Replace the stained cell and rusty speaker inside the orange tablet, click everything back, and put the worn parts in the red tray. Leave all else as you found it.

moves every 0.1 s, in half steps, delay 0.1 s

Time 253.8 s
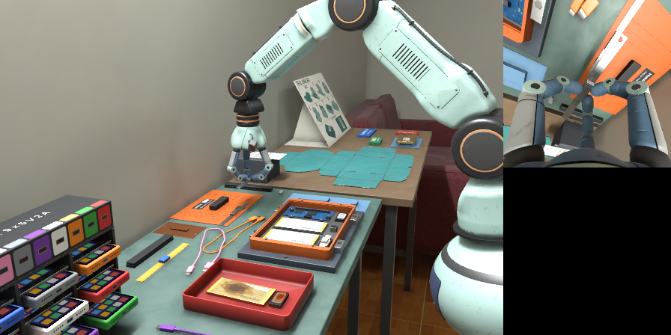C515 R501594553500600499408500538013t500484632i511508631m489508631e561482508

R533500395
R533500395496500498500
R531500396
R530500399496498498500
R532502398
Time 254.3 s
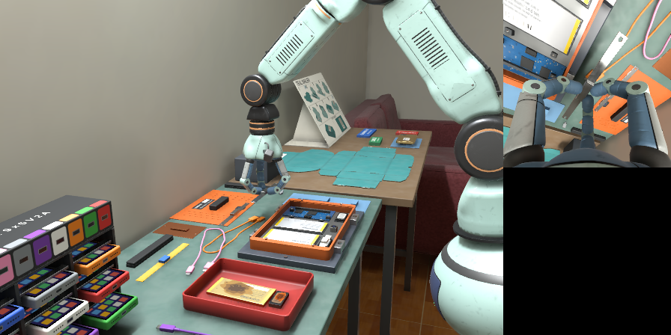C515 R511594522502600498407503538013t500484632i511508631m489508631e569473496

R529508405494500499500
R521524428
R513538455
R507542478
R502536492
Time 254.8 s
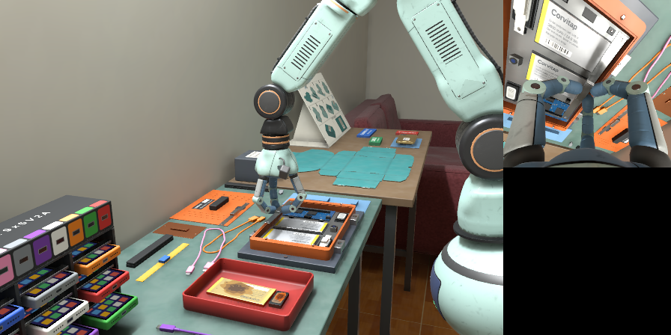C515 R516600505502600496407504538013t500484632i511508631m489508631e569471491

R500520500
hold
R500500500t500504498i498497499m501497499
hold
R500500500501500502500
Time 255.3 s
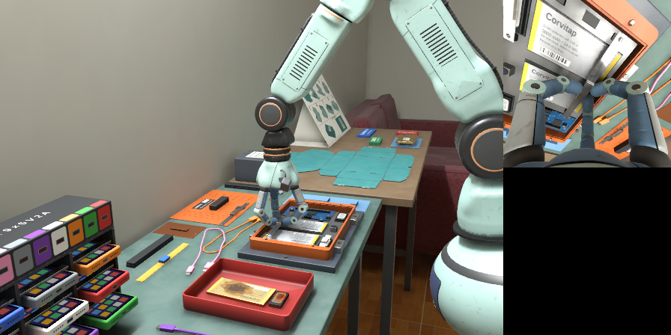C515 R516603505502600495407504538013t500484632i511508631m489508631e567473492

R501506502505500504500i498497498m502497498
R502510499507500507500
R501508497
R502504499
R500504500
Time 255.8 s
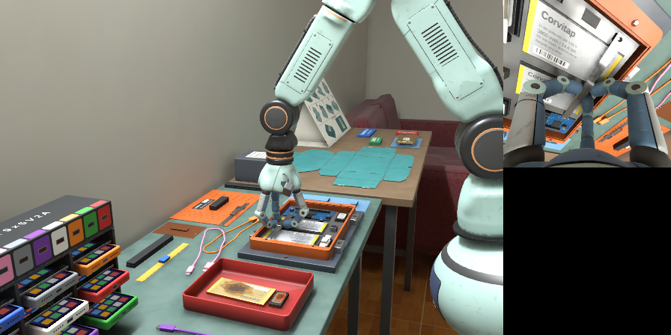C515 R516605505499600499407499538013t500484632i510508631m489508631e568472491

R500504500
R500504500
R500504500
hold
hold
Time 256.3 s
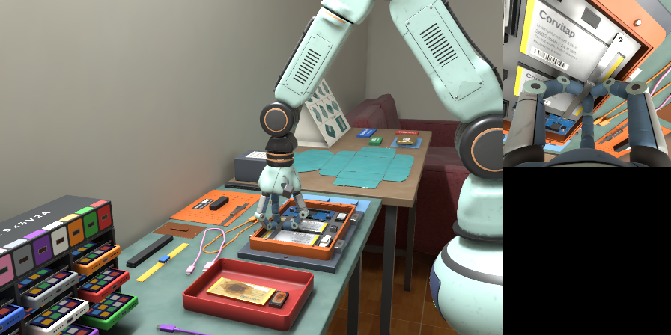C515 R516606505499600499407499538012t500484632i510508631m489508631e567473491

hold
R500494500
R500490500
R500494500501498502500
hold
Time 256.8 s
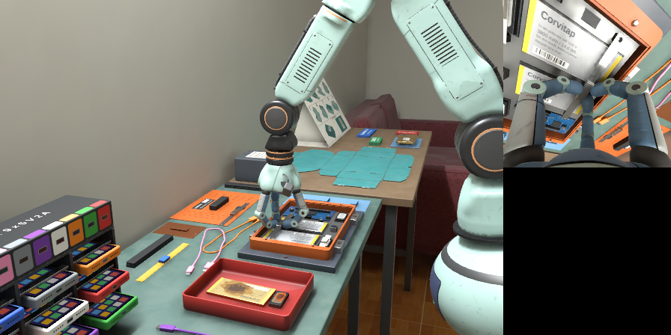C515 R516605505498600499407499537013t500484632i510508631m489508631e568472491

R500502500
R500504500
R500504500
R500504500
hold
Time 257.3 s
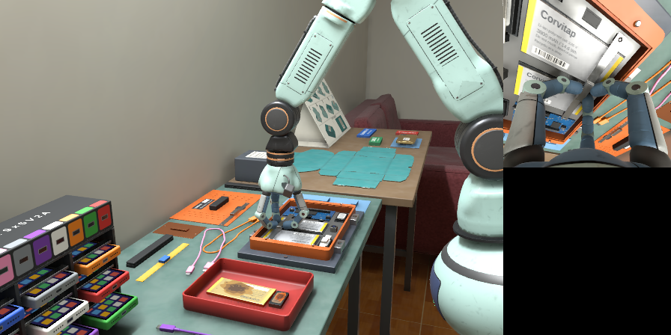C515 R516605505498600499407499537012t500484632i510508631m489508631e567472491

R500502500
R500502500
hold
hold
R500498500t500506497i495495496m505495496
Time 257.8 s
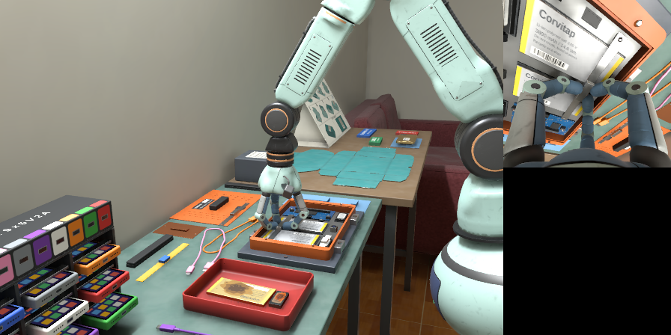C515 R516606505498600499407499537012t500484632i510508631m489508631e567473491

Rt500507496i493494494m507494494
R500498500t500502499i498498498m502498498
Rt500499500i502501500m498501500
Rt500496500i504502501m496502501
Rt500495500i506503501m494503501
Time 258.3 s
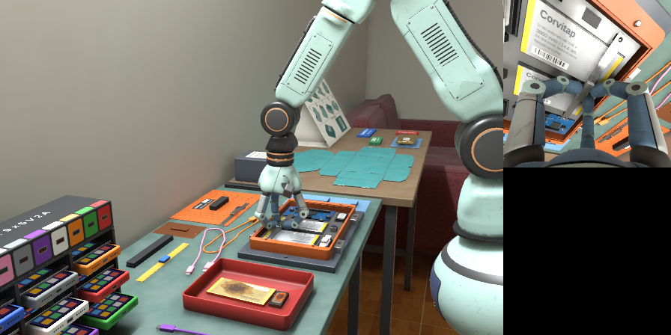C515 R516605505498600499407499537015t500482632i511509631m488509631e567472491

Rt500495500i508503501m493503501
Rt500498500i506502501m494502501
Rt500499501i504500501m495501502
R500498500
R500490500m497501501
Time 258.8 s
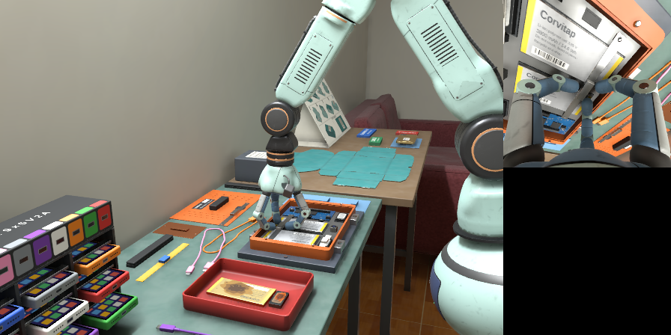C515 R516605505498600499407498537028t500478633i519511632m480511633e567472491

R500482500t500506500i496498501m503498501
R500486500m504498500
R502494499t500505500i496498500m505498500
Rt500504500i495497500m505497500
R503500498501502497500t500503500i495497500m505497500
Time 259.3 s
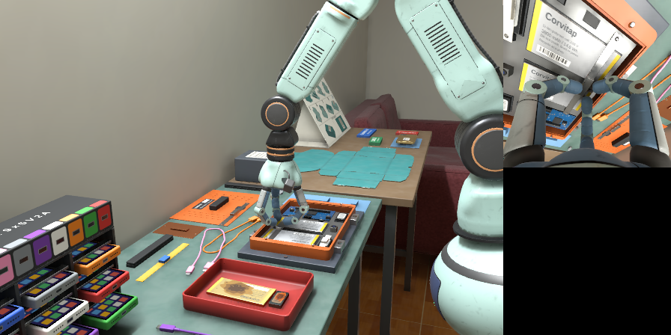C515 R516603505498600499407498537017t500484633i514508633m485509633e569471490

Rt500504500i495497500m505497500
R503500501t500504499i495497499m505497499
R503500501t500505500i495497500m505497500
R502500499t500505500i495497500m505497500
Rt500504500i496497500m505498500
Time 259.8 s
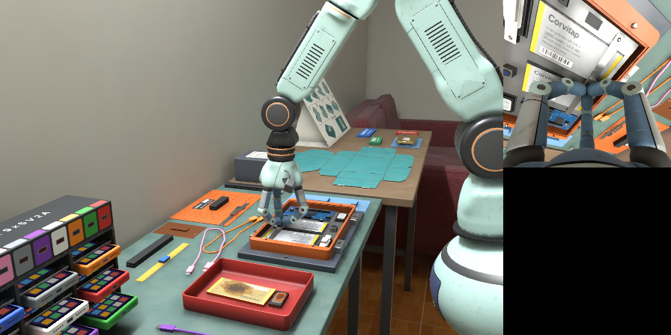C515 R517603504499600500407499538001t500491633i506504634m492504634e569471490

R500504500t500505500m505498499
R500508500t500503498i496497497m504498497
R500510500t500503497i495497496m505497496
R500514500
R502518499t500503498
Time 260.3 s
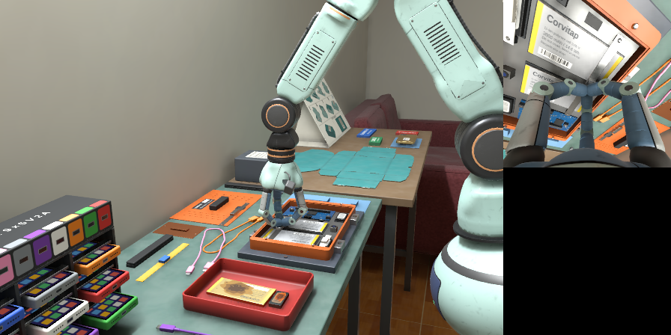C515 R517604504499600500407499538000t500492632i506503633m493503633e569471491

R502524499501500497500t500508496i489494493m511495493
R502528499t500516488i478488480m522489480
R504532499t500523480i470484466m530484466
R504532499t500523479i470483464m530484464
Rt500523480i470483466m529483466
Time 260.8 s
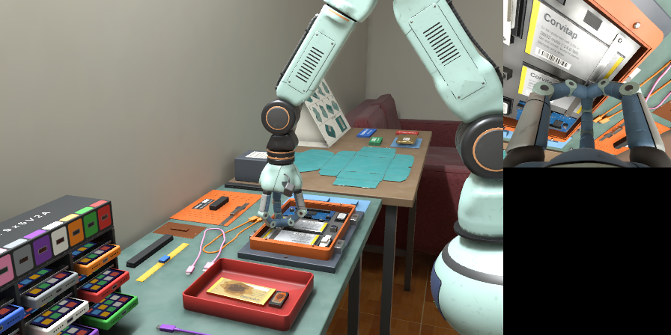C515 R517604504499600501407499538000t500494630i506503631m494503631e568472491

R503532501
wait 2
R504516499
R504500499i471483466
R504488499t500514487i478487477m521488477
R502480499t500497496i497498493m503498493
R500478500t500485501i512507500m488507500
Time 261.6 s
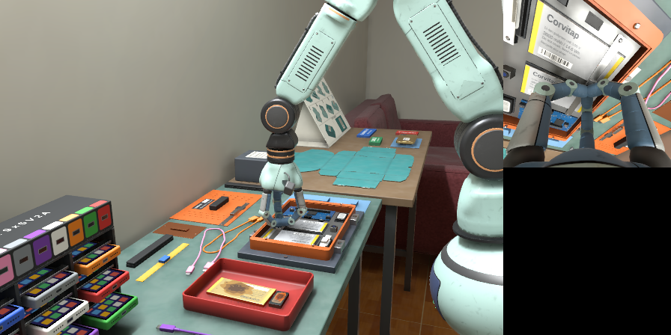C515 R517602504500600500407500538000t500494631i505503632m495503632e570471490

R500482500t500485502i514509502m487509502
Rm489507503
R500496500
hold
Rm499501500
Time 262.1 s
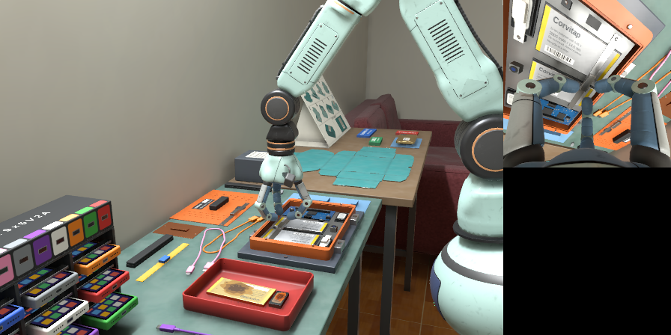C515 R517599504500600500407500538028t500478633i519511633m482511633e572470490

R500498500
R496486498
R488476493t500498500i502501500m498501500
R463476484
R435484472
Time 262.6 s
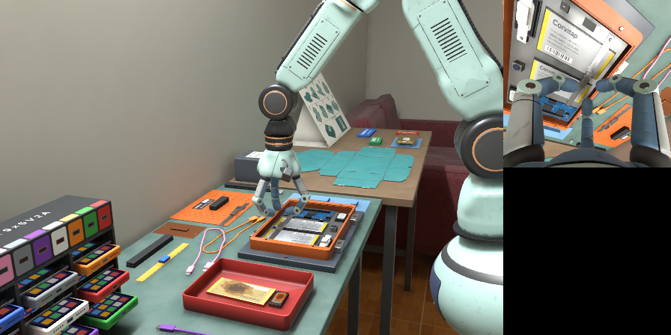C515 R514595503500600500407500538031t500477633i520512633m480512633e572469489

R415494464
R405500461
R404500459
R406500458
R404500459
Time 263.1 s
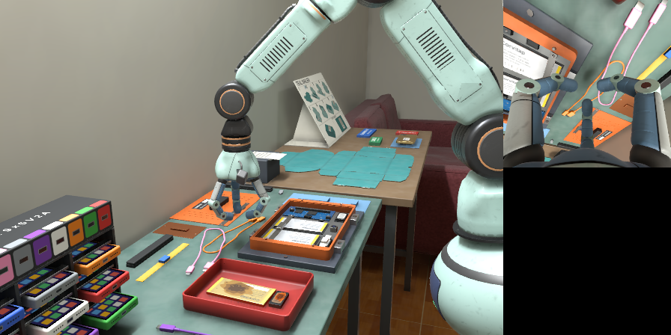C515 R489594492501600500407501538032t500476633i521512633m480512633e557478486

R405500461
R404500459
R407502460
R417512464499502503500
R431522470
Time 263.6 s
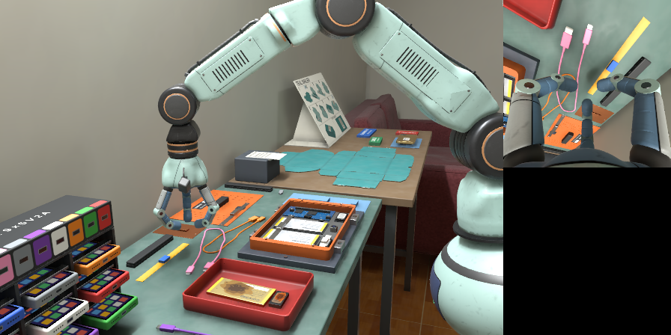C515 R462596481501600500408500539032t500476633i521512633m480512633e542493481

R452534480
R472544490
R488544496
R496534498
R500518500
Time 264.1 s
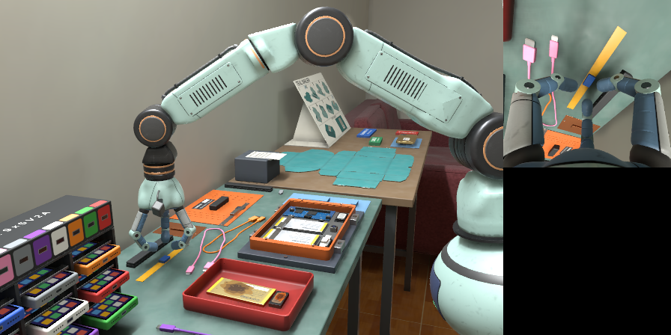C515 R457605478500600500408500539032t500476633i521512633m480512633e534503480

hold
R500500500
hold
R500502500
R500512500500498500500
R500522500
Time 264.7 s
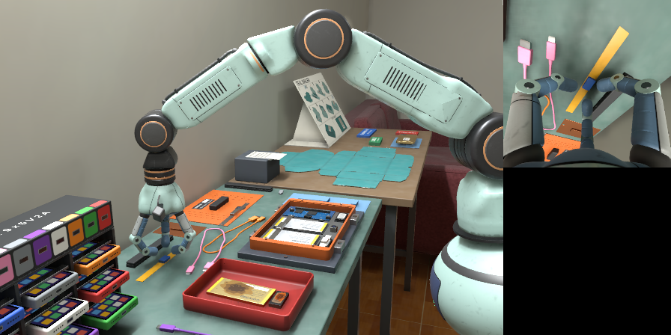C515 R457607478500600500408500538032t500476633i521512633m480512633e534504480

R497524499500498500500
R497518499
R500510500
hold
hold
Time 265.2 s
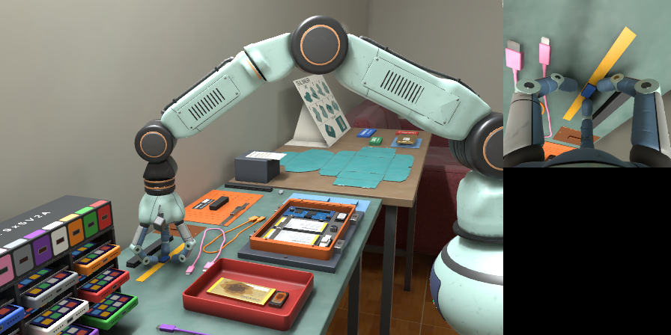C515 R456611478500600500407500537032t500476633i521512633m480512633e533506480

R500500500t500506500i495497500m505497500
hold
Rt500505500i495497500
Rt500504500i499500500m500500499
Ri500500499
Rt500504500
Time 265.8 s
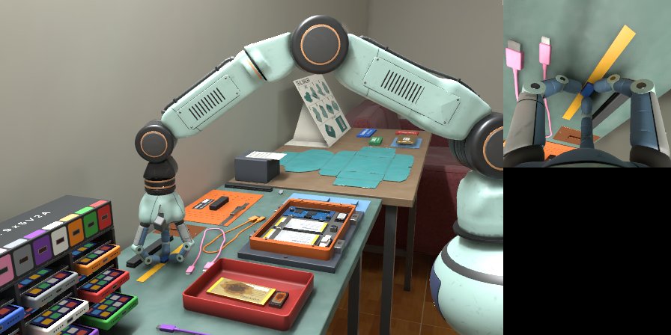C515 R456611478500600500407500537022t500484633i518510633m482510633e533506480

Rt500504500
Rt500504500
Rt500504500
Rt500504500
Rt500500499i497499499m502499499
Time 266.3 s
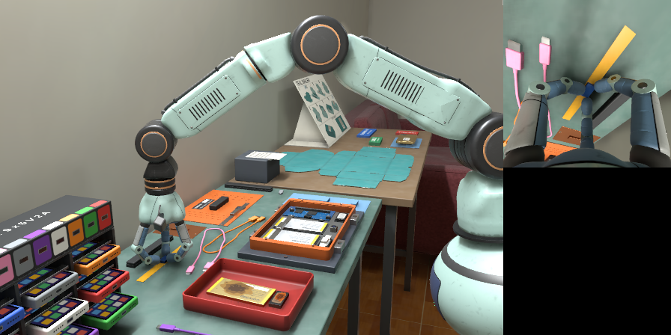C515 R456611478500600500407500537019t500489633i518510633m482510632e533506480

Rt500501497i494497497m505497497
hold
Rm505498498
Rt500502499
Ri494498497m506498497
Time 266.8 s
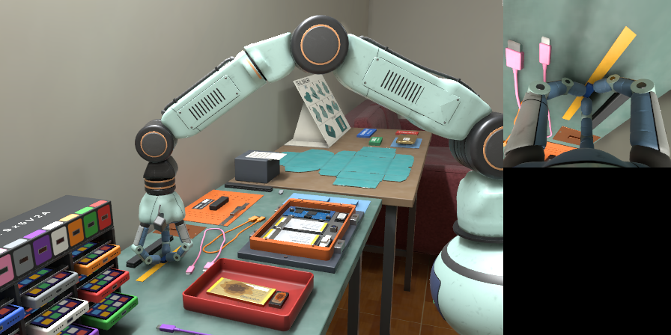C515 R456611478500600500407500537018t500489631i517509632m482509632e533506480

Rt500503499
Ri493497496
hold
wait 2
R500500500
R500496500
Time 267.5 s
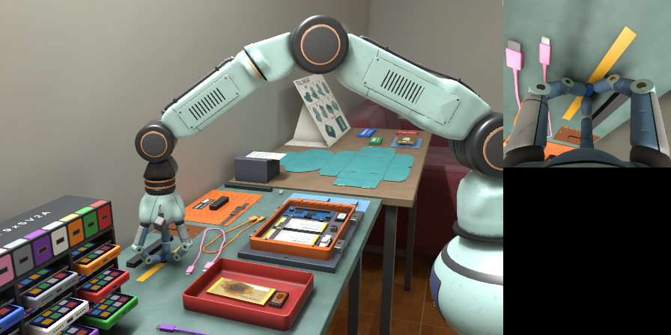C515 R456611478500600500407500537018t500489632i517509632m482509632e533506480

R500492500
R500488500
R500484500
R500480500
R500478500
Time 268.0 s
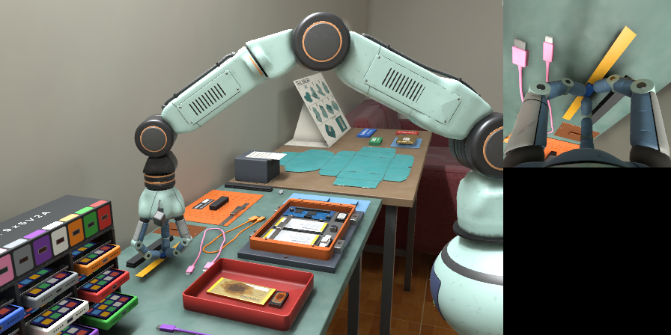C515 R456607478500600500407500537018t500489632i517509632m482509632e534504480

R500480500
R500488500
hold
hold
hold
R500486500
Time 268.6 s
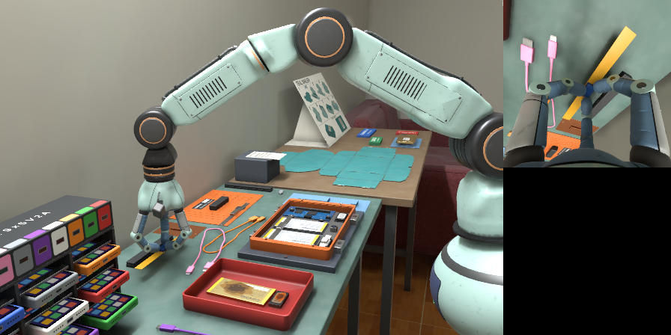C515 R456604478500600500407500537018t500489632i517509632m482509632e535503480

R503468501
R515448504
R531440510
R558456521499500498500
R584482530
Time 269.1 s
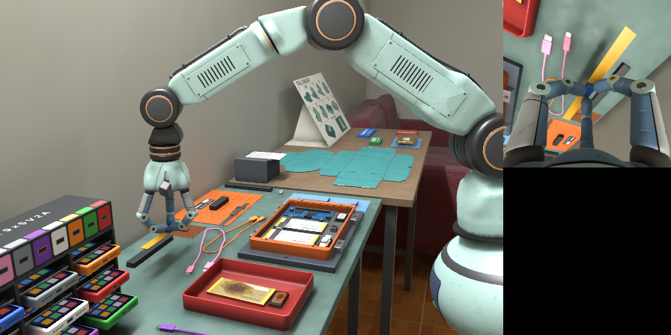C515 R463593481500600500407500537018t500489632i517509632m482509632e542492481

R597494535499500496500
R600498536
R599500534499500496500
R599500534
R599500534499500496500
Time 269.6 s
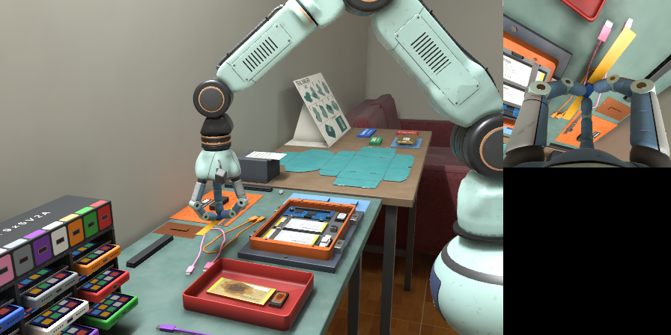C515 R490592490502600499407502537018t500489632i517509632m482509632e559477485

R599500534499500496500
R599502534499500496500
R596502534499502496500
R592504532499502496500
R584510530499500496500
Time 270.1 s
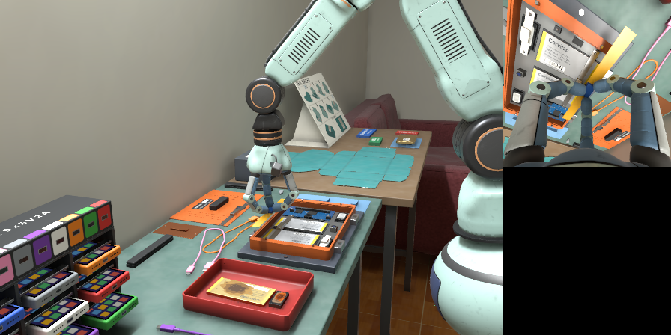C515 R517593499504600498407505538018t500489632i517509632m482509632e574468487

R562526523
R536538514501500497500
R516540506
R506534501
R503520501
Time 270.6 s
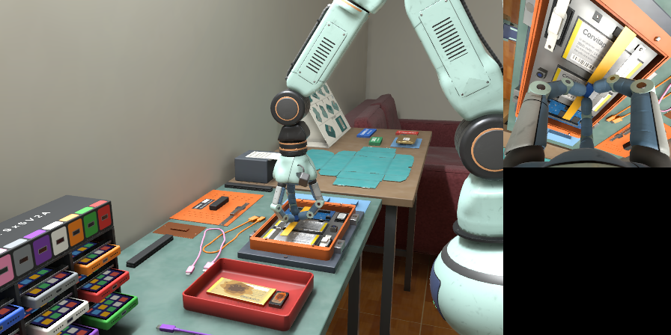C515 R526602503506600498408506537018t500489632i517509632m482509632e573469490

hold
hold
hold
R500506500
R500510500
R500508500
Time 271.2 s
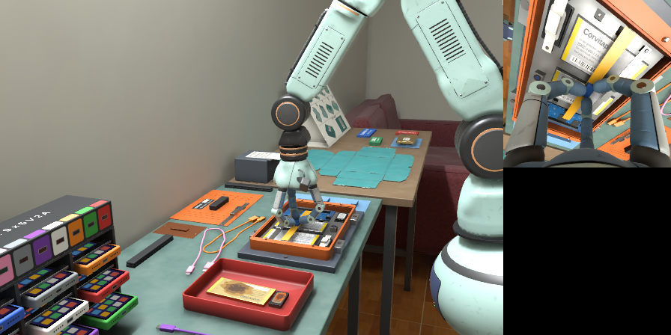C515 R527603503506600498408506537018t500489632i517509632m482509632e572470490

R499506498
R499506498i493498496m507497496
R500504500
hold
hold
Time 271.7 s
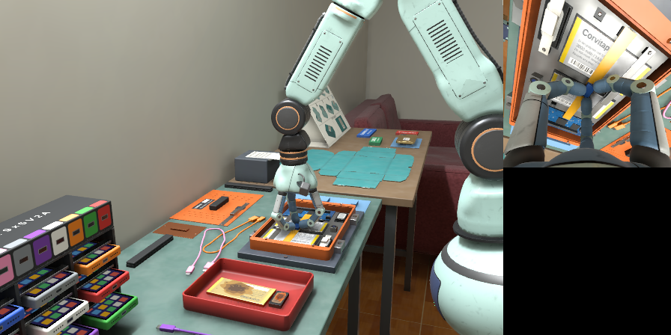C515 R527604503506600498408506537018t500489632i517509632m482509632e571470490

R500504500t500504497i492497496m508497496
R500508500t500506496i489496494m511495494
R500512500
R500514500t500506496i489496494
R500520500500500500500
R500524500t500506496i489495494
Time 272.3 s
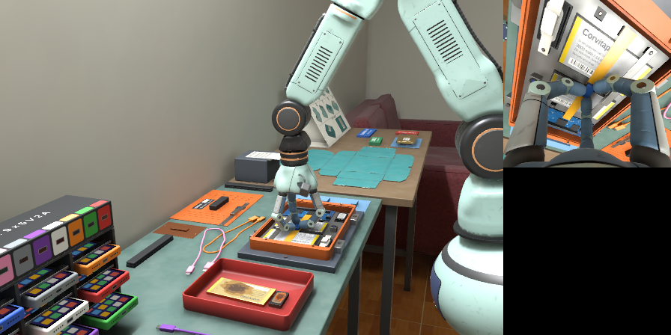C515 R527605503505600498407506538018t500489631i517509631m482509631e570470490

R500528500
R500530500
R498528501
hold
hold
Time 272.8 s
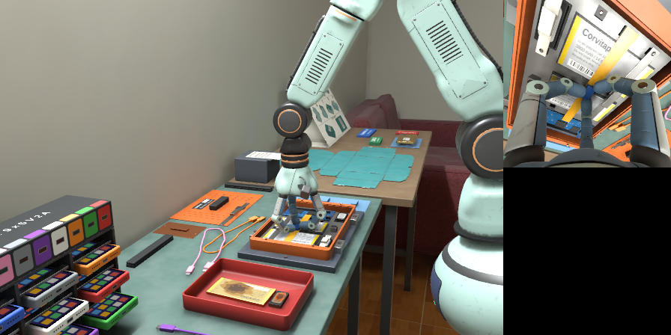C515 R527606503505600498407505538019t500488629i518509630m482509630e570471491

R500518500t500503500i494497498m506497498
R500512500t500501500i499500500m501500500
R500506500t500498500i502501500m498501500
R500500500t500496500i503502500m497502500
R500492500
R500486500
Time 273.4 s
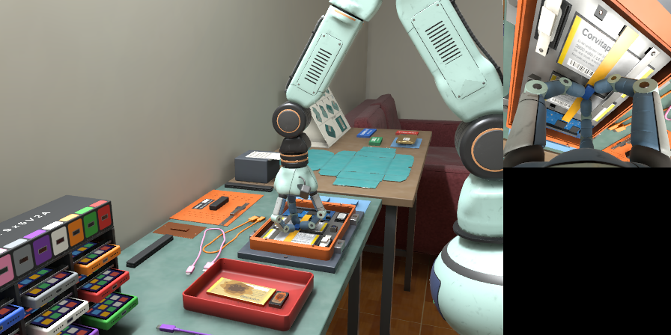C515 R527605503506600498407506538024t500485629i520510630m479510630e570470490

R500480500t500494502i500501501m501500501
R500476500t500493503i500501502m501501502
R500484500t500494503m500501502
Rt500496502
hold
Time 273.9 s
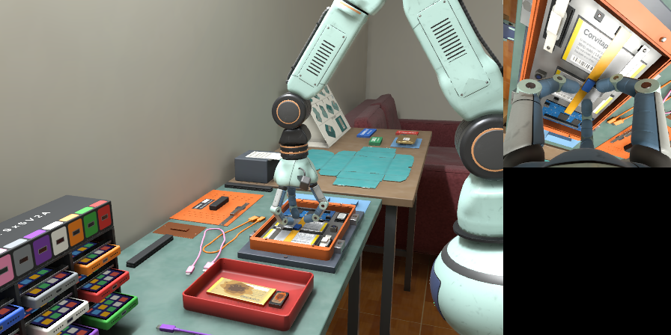C515 R527601503506600498407506538030t500478632i520512632m479512632e573469489

hold
R497484502
R491470508t500501500m501500500
R473470531501500502500t500504499i495498498m505497498
R454478553t500501500i499500500m501500500
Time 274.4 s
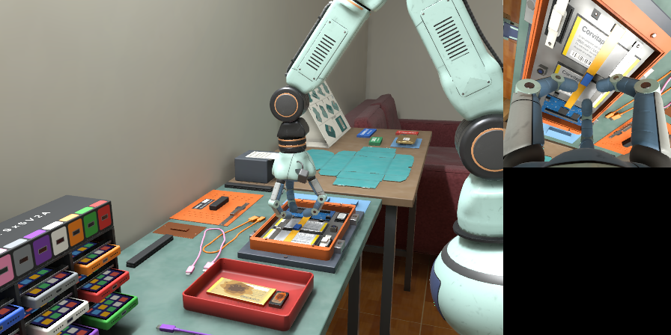C515 R523596507505600498407505538027t500478632i518511632m482510632e575468489

R437488570499500503500t500505498i494496497m506496497
R431496576501500504500t500499501i501500501m499501501
R431500579502500503500t500499501
R429500580502500503500
R428502579503500505500
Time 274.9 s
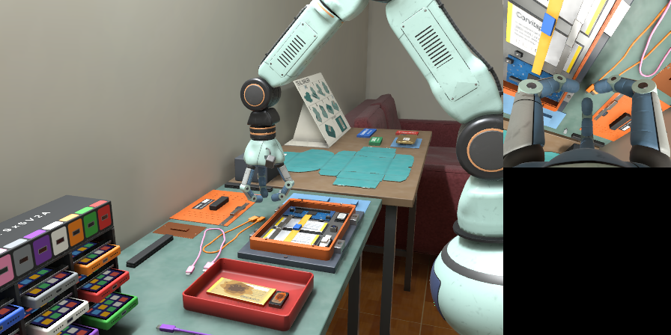C515 R506595526503600498407503538027t500478633i518510632m482511632e564476498

R429504577
R440510568502500503500
R449522557
R466538538502500503500
R480546521
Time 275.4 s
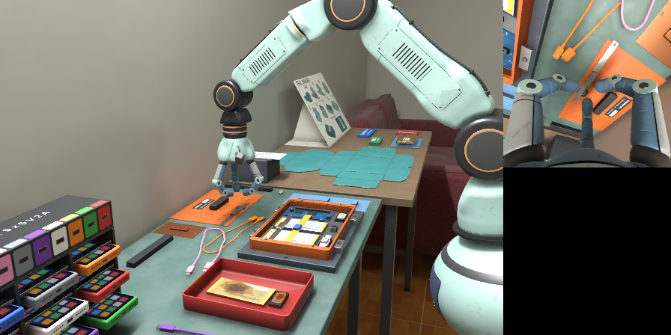C515 R490600543501600500407501537028t500478633i519511632m481511633e553488507

R493544507
R498536501
R500520500
hold
hold
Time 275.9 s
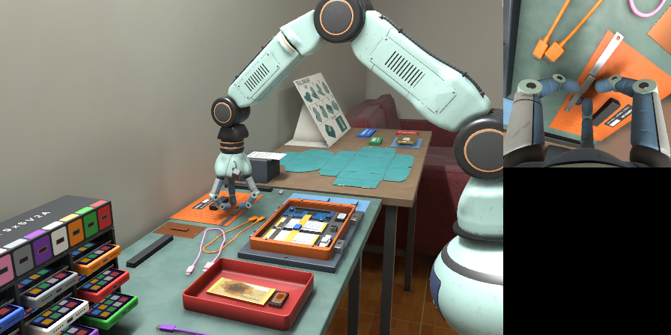C515 R489607544500600500407500538028t500478633i519511632m481511633e550492509

R497512499500502500500
R496522498
R496524498500502500500
R499518498
R500510500
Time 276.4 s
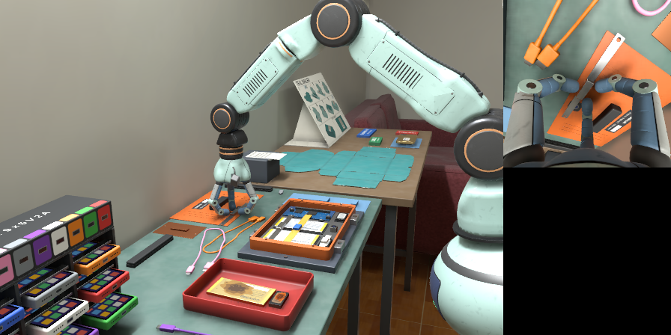C515 R489612543500600500408500539027t500478632i519511632m481511632e548495510

hold
Rt500505500i496498500m504497500
hold
Ri496498500
Rt500503500i496498500m504498500
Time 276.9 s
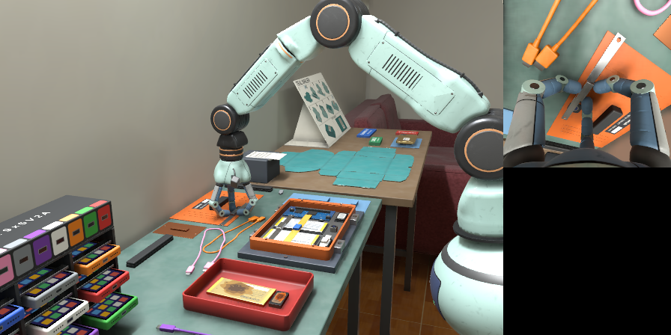C515 R489612543500600500408500539020t500483632i516509632m484509632e548495510

Rt500498500i496498500m504498500
Rt500499500i500499500m501500500
Rt500501499i498499498m502499498
Rt500504498i496498497m504498497
hold
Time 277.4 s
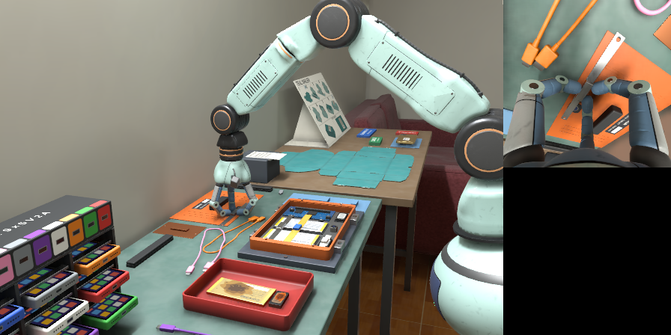C515 R489612543500600500408500539016t500483631i513508631m487508631e548495510

Rt500504499
R498500501i497497498m503497498
hold
Rt500504499
hold
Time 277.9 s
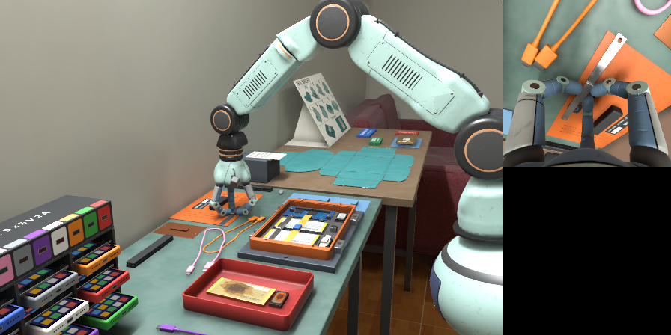C515 R489612543500600500408500539013t500483632i511508631m489507630e548495510

hold
R500500500
R500498500
R500492500
R500486500
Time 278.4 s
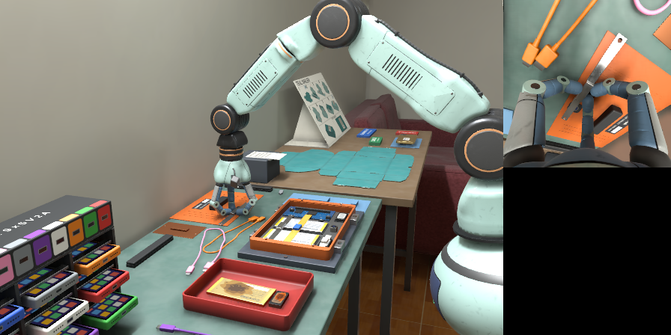C515 R489611543500600500408500539013t500483632i511508631m489508630e549494510

R500482500
R500482500
R500480500
R500480500
R500488500
